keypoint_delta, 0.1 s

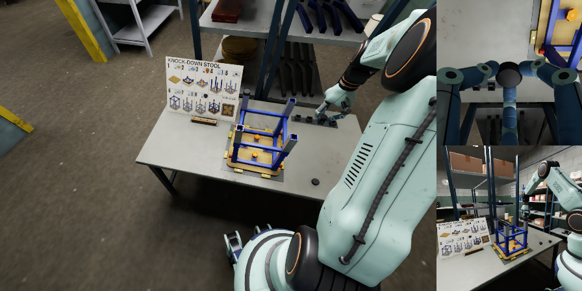R 444 506 478, -1 100 -1, -74 0 67, 26, tips 0 -22 146, 18 11 146, -18 11 146. Base. Camera 783, 0 84 55, 100 0 0

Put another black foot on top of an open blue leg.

R466473528487500510509500490t500517492i478487487m522487487 B500500500
